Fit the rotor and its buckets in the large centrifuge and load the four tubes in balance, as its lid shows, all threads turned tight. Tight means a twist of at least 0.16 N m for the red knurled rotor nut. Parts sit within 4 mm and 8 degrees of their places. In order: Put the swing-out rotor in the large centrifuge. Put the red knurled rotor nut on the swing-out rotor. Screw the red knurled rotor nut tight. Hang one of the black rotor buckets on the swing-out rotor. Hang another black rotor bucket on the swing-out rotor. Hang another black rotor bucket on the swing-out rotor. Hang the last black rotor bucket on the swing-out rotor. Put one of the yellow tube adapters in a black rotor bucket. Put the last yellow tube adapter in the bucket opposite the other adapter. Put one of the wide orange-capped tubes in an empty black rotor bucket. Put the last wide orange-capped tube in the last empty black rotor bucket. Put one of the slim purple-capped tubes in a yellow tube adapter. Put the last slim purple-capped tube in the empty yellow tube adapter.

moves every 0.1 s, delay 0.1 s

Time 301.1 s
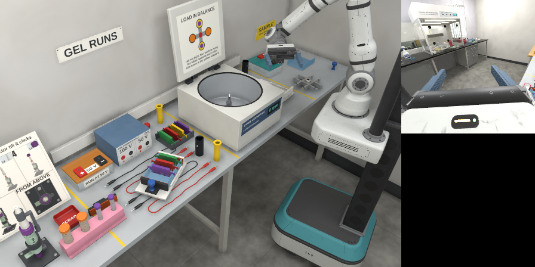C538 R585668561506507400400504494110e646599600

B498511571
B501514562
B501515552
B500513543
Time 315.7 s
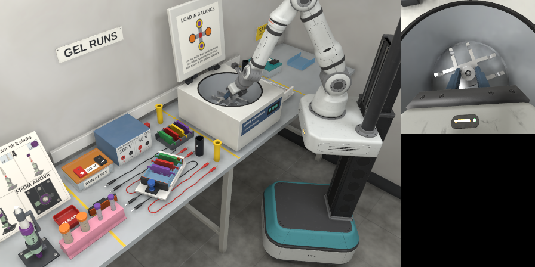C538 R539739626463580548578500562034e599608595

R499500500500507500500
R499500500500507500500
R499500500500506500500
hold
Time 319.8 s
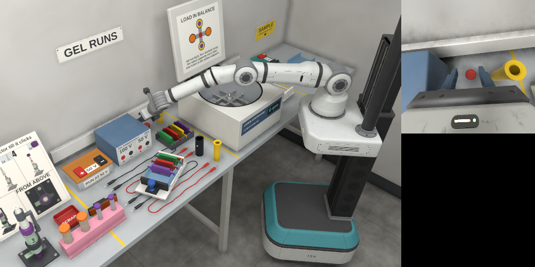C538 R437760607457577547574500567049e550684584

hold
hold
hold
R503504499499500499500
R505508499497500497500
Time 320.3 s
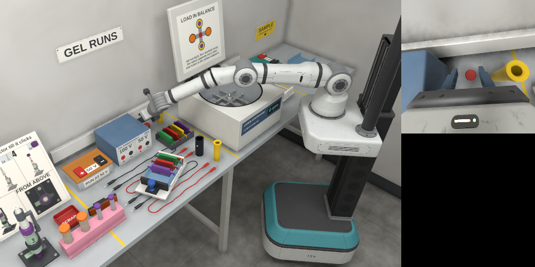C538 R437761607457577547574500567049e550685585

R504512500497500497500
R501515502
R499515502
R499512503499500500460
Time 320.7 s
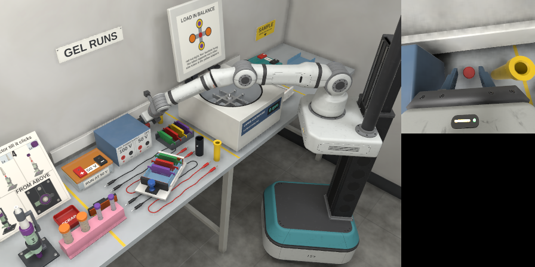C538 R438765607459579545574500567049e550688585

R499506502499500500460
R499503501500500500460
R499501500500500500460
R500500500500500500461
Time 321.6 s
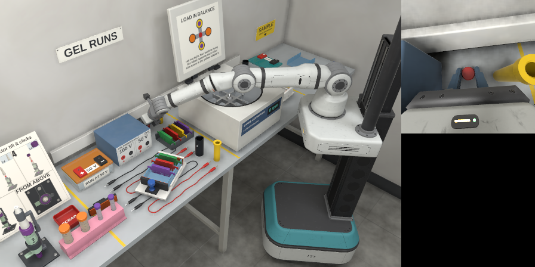C538 R437769608459580544574500567030e549692586

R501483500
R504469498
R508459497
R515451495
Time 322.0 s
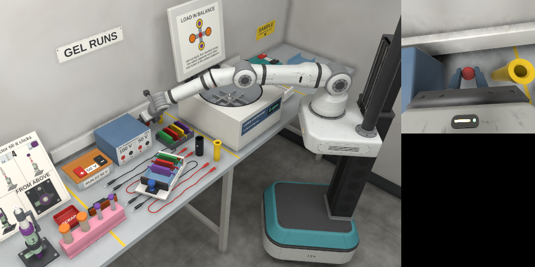C538 R438762608459580544574500567030e550685586

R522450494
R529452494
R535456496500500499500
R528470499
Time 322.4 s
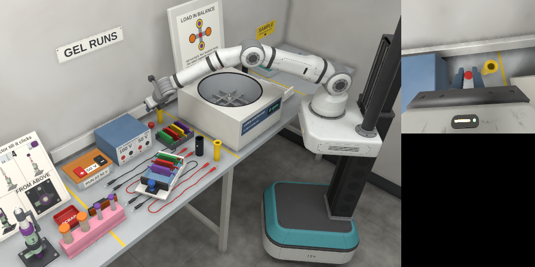C538 R447742605459580544574501568015e556659585

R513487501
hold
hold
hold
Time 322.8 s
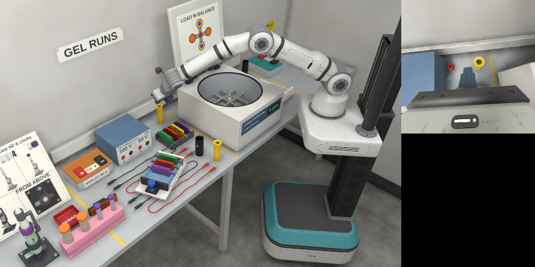C538 R454734605459580544574500568000e562647585

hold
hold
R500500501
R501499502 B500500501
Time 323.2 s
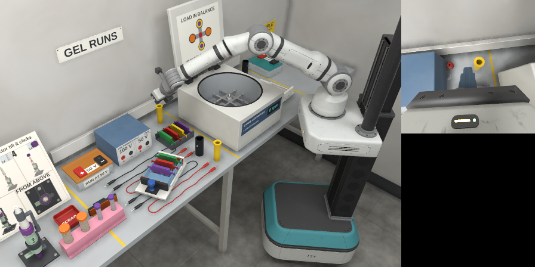C538 R454734605459580544574500568000e562647585

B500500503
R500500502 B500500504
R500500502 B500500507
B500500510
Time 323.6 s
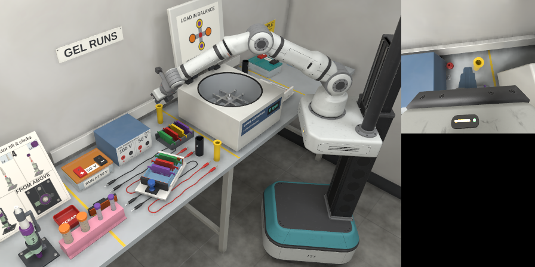C538 R454734606459580544574500568000e562647585

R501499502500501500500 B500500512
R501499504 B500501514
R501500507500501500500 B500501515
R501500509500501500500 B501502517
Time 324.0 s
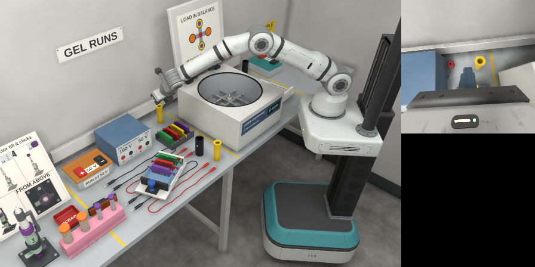C538 R454734604459580544573500568000e562647584

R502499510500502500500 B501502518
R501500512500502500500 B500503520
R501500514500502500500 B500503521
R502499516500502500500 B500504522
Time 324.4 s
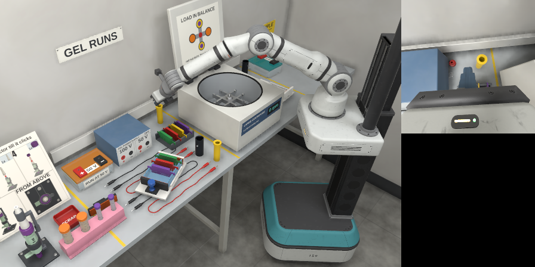C538 R454734601459580544572500569000e562647583

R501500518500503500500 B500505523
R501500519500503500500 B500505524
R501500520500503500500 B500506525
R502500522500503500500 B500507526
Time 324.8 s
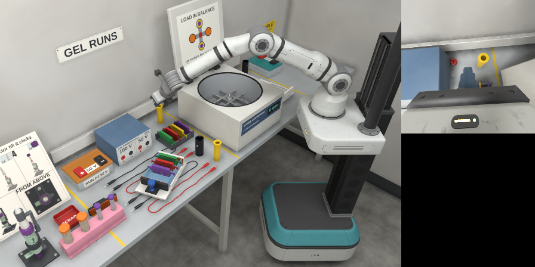C538 R454734600458580543572500570000e562647582

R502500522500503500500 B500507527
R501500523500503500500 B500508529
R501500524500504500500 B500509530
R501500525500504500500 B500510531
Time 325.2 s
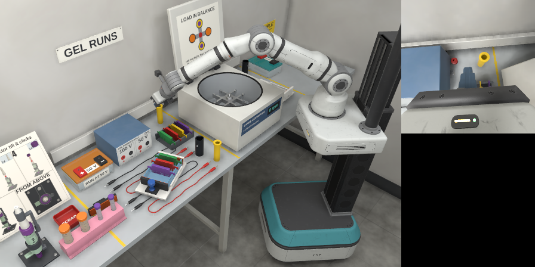C538 R454734599458580543571500570000e562647582

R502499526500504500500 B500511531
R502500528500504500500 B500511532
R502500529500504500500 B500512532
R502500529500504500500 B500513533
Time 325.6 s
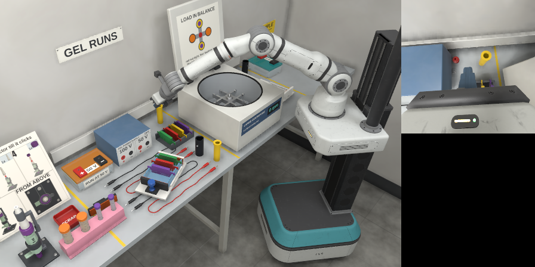C538 R453734597458580542571500571000e562647581

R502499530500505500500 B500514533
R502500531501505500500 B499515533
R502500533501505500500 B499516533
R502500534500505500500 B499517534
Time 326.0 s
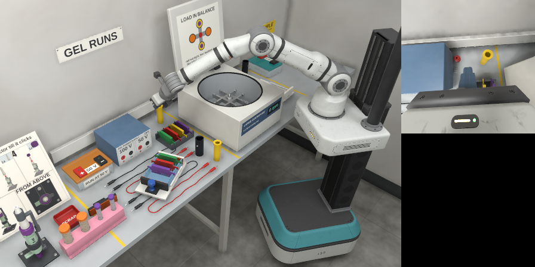C538 R453734595458580543570500571000e561647580

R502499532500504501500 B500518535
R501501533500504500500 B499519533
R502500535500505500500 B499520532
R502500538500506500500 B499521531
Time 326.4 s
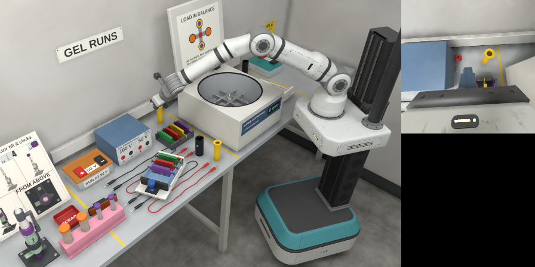C538 R453734593456580542569500572000e561646579

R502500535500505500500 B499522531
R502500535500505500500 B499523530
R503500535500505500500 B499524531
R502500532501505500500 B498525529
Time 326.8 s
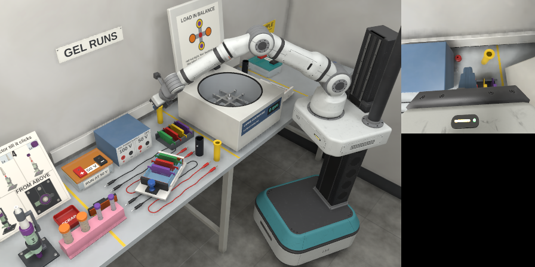C538 R453734593456580541569501572000e561646579

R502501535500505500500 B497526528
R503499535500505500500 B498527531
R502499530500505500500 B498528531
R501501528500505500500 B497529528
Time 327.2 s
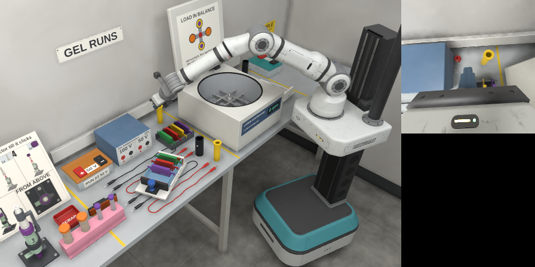C538 R453734594456580542569500572000e561646579

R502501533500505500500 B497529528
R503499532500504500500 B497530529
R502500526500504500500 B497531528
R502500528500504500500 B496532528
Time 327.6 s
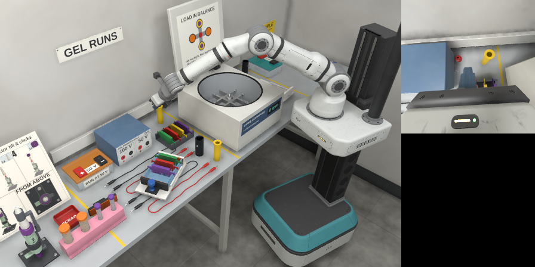C538 R452734594457580542570500572000e560645579

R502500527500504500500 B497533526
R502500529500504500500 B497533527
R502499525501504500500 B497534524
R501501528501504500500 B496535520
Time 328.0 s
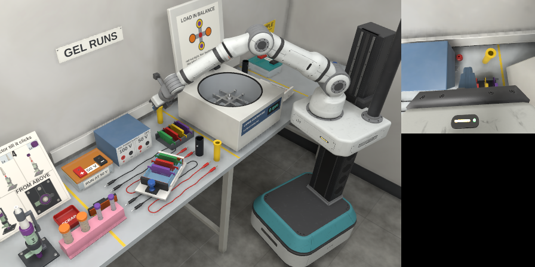C538 R452734592456580541569501572000e560645578

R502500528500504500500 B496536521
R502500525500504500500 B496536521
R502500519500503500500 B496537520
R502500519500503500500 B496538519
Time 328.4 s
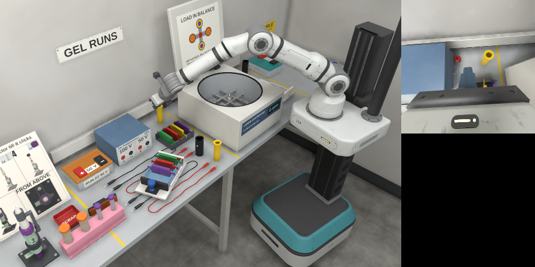C538 R452734595457580542570500571000e560645578

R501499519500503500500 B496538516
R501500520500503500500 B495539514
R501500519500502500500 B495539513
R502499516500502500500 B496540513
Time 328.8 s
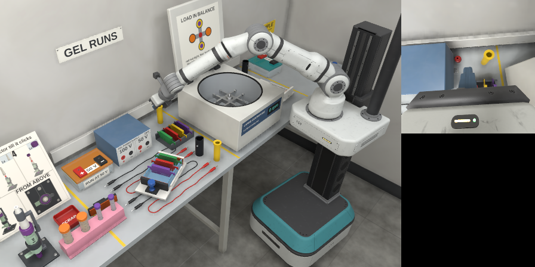C538 R452734596458580543571500570000e559644579

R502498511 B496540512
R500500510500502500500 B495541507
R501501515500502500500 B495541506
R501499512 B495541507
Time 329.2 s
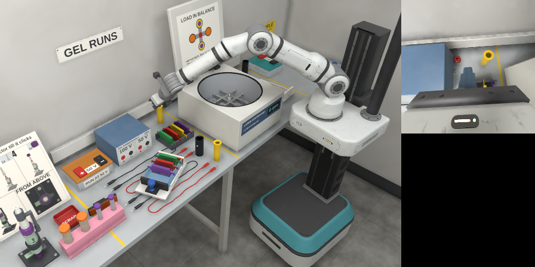C538 R452734596458580543571500570000e559644579

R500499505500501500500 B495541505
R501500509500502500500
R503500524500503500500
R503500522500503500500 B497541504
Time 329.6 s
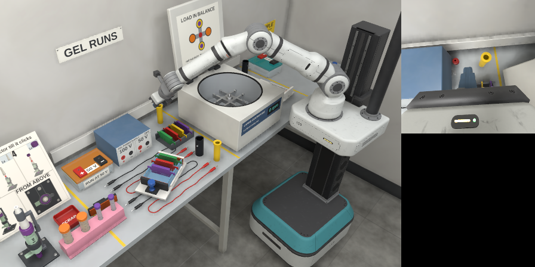C538 R453734599458580543572500569000e559644580

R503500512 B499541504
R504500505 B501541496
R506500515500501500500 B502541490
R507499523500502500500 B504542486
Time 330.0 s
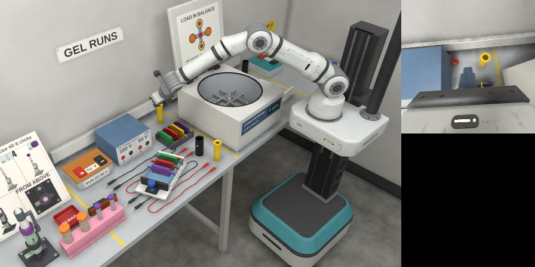C538 R452734598458580543572500570000e559643579

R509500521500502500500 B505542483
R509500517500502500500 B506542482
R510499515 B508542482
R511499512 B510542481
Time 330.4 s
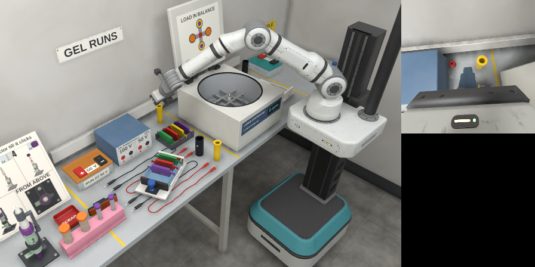C538 R453734603459580544573500568000e557641580

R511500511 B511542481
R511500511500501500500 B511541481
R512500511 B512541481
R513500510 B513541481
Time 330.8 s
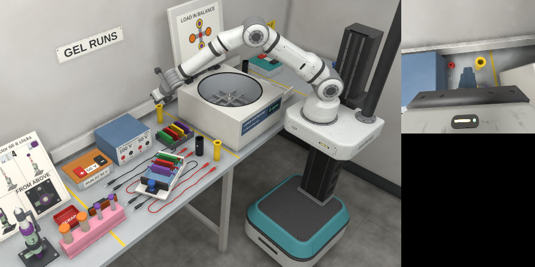C538 R453734605459580544574500568000e555637579

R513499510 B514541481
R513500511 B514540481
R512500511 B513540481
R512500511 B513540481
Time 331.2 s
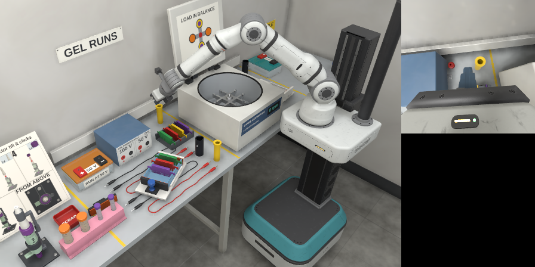C538 R453734604459580544574500567000e553633577

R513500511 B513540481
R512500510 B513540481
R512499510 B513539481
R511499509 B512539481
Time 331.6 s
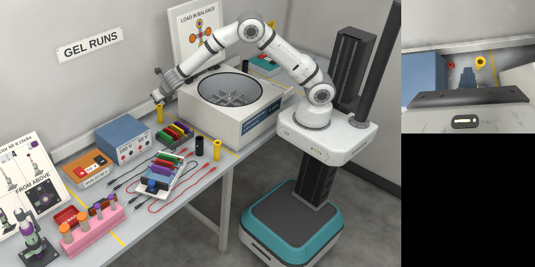C538 R453734604459580544574500567000e550629574

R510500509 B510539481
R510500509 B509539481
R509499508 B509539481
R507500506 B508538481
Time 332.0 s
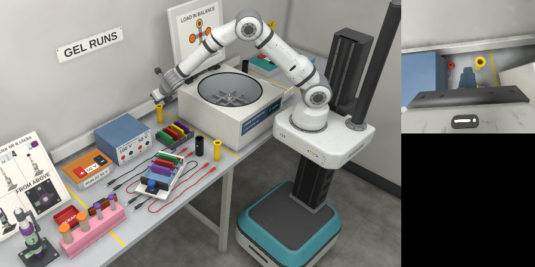C538 R453734605459580544574500567000e548627572

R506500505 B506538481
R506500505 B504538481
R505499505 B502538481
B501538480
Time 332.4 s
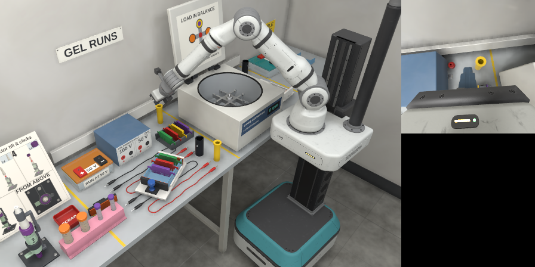C538 R453734604459580544574500567000e546626571

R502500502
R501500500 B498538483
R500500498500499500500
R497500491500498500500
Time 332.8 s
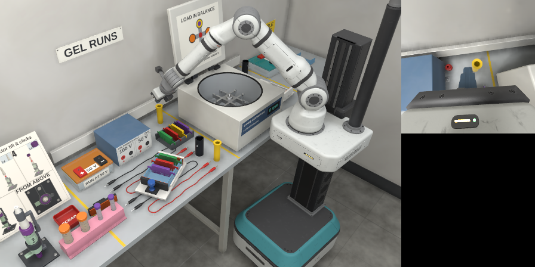C538 R454734608460580545575500566000e546626573

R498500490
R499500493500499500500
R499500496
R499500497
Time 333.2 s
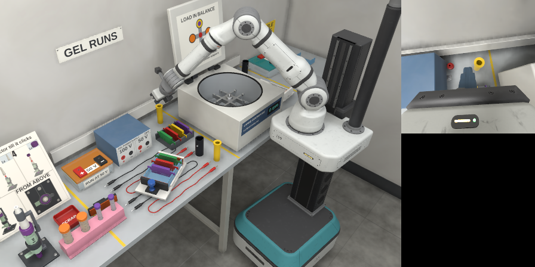C538 R453734605459580545574500567000e546626571

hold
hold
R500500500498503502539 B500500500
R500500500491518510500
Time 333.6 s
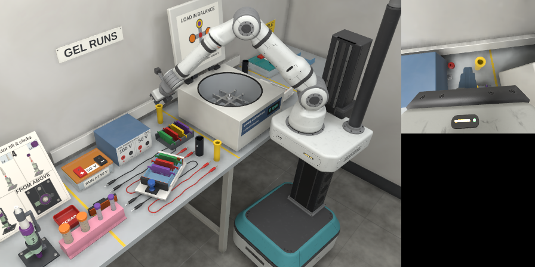C538 R453734605459580545574500567000e546626571

R499501499483535519500
R500499497478543524500
R500498496477544525500
R499500496477545525500
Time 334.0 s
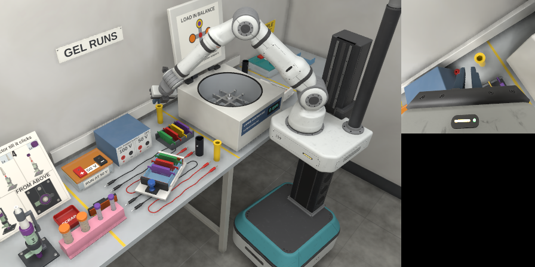C538 R453734606460580545591531527017e546626571

R500501498477545525500
R501500500477545525500
R501499502477545525500
R501500502477545524500
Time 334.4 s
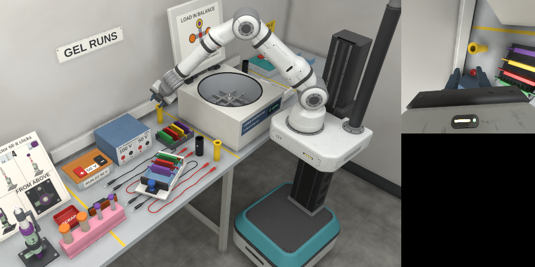C538 R453734604459580545567559456039e546626571

R501500501477545524500
R500500500477545525500
R500500500477545525500
R500500500477545524500
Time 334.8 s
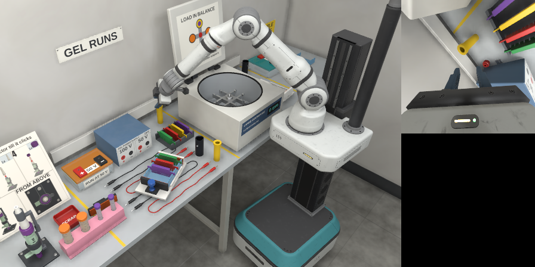C538 R453734605459580545499549413039e546626571

R500500501477545524500
R500500500477545525500
R500499500478545525500
R500499500477545525500
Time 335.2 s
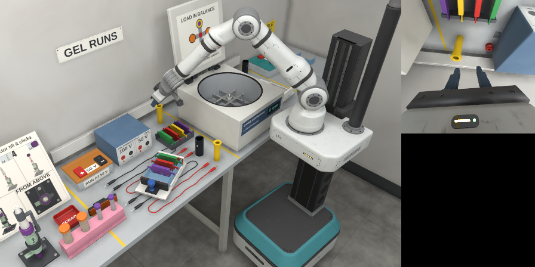C538 R453734605459580545432506427039e546626571

R501500500477545525500
R501500501477545525500
R499500500479542523500
R496502500485527514500
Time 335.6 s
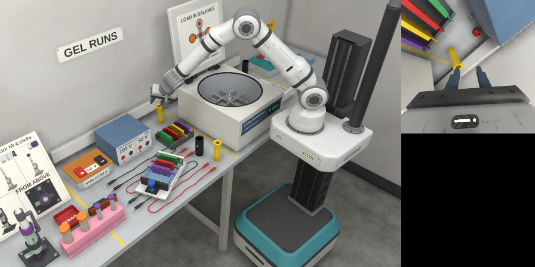C538 R453734605459580545409459489039e546626571

R492506500491512505500
R489511501491507500500
R487516500487507499500
R485518499484508500500
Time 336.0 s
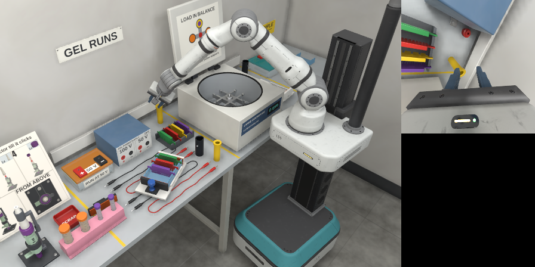C538 R449738605462584540417451525039e542630573

R485517499484509500500
R485515499484509499500
R485515499483509499500
R485515499483509500500
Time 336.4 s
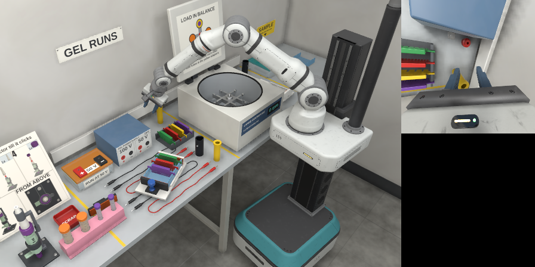C538 R444744604467591525420459544039e538637577

R485514498483509500500
R485514498483509499500
R485515498483509499500
R485516498484509499500
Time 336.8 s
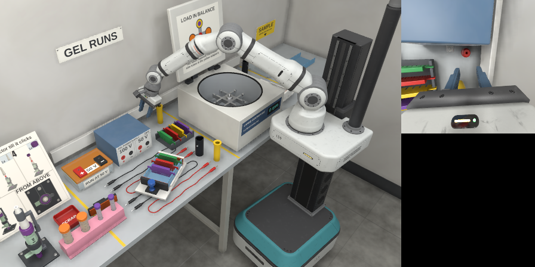C538 R437750604470595506427473563039e532647583

R486516497484509500500
R487517496483509500500
R489518497484508499500
R492517497490506499500
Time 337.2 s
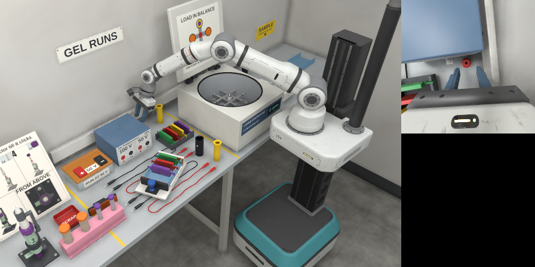C538 R431757602470594486437491577039e528659589

R495514497495503500500
R497507498
R499503500
hold
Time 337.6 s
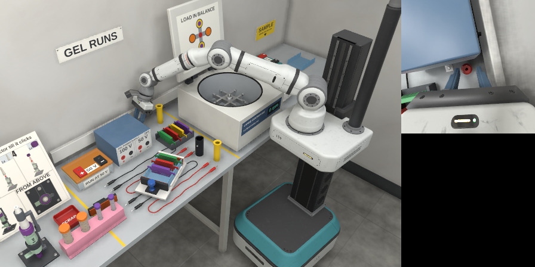C538 R428763601470593478441500581039e526667591

hold
R502503498500501500500
R503507497
R501512496
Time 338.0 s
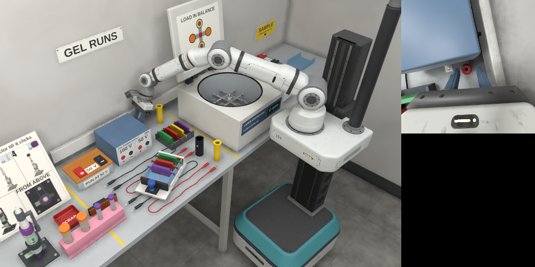C538 R429764601470593478441500581039e525667590

R499516497
R498515498
R499511499499500500461
R499505500
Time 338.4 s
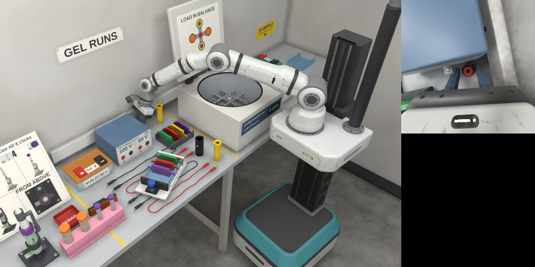C538 R428770600470593478441500581039e524671590

R499504500
hold
R500504500
hold
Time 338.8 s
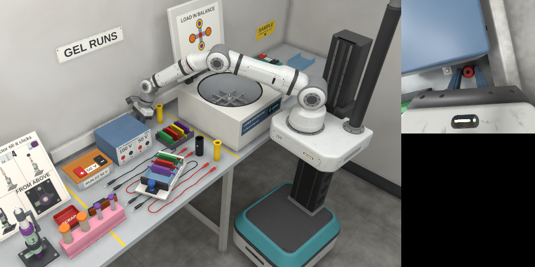C538 R428770600469593479442499581030e524671590

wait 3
R501497501
R502489502
R503476503
R505466504
R507463504
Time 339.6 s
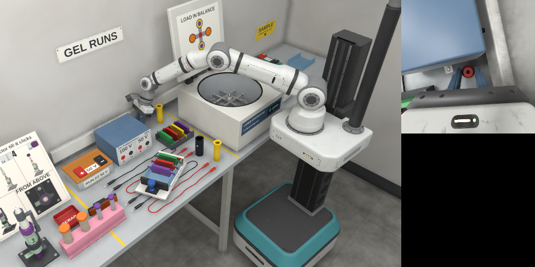C538 R429764600469593478441500581030e526664591

R508463504
R516462501502499498500
R526463498505498496500
R534469494508497493500
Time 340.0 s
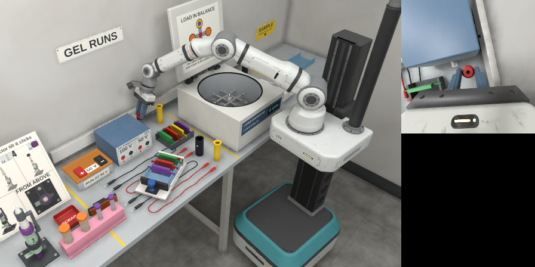C538 R433750602470593478441500581030e530654590

R540477492511496489500
R541483491513495487500
R540485491513495487500
R539486491513495487500
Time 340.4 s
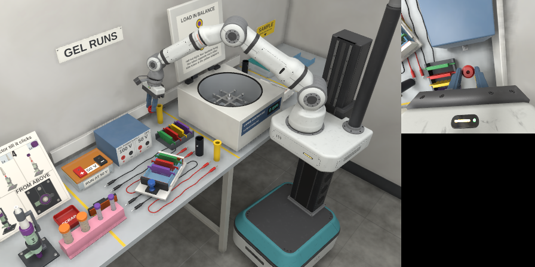C538 R451738598486599494436496577030e540635582

R539487491514495487500
R539487490514494488500
R539487490514494488500
R539488491514495487500
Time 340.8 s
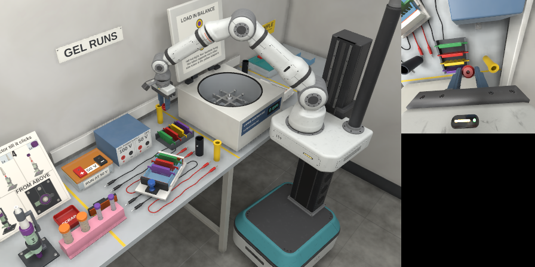C538 R466733594502599511430494571030e544628576

R539489491514495487500
R539489490514495488500
R540488490515495488500
R539489490515495488500
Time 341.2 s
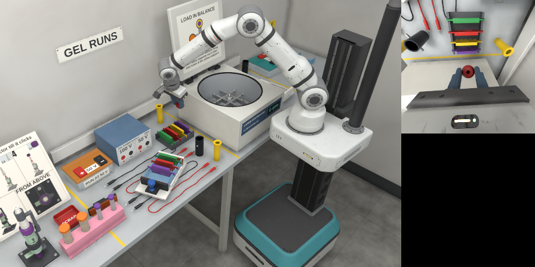C538 R482728590517594531424493564030e550622568

R539490490514495488500
R539490491514495488500
R539490491514495489500
R538490490514495489500
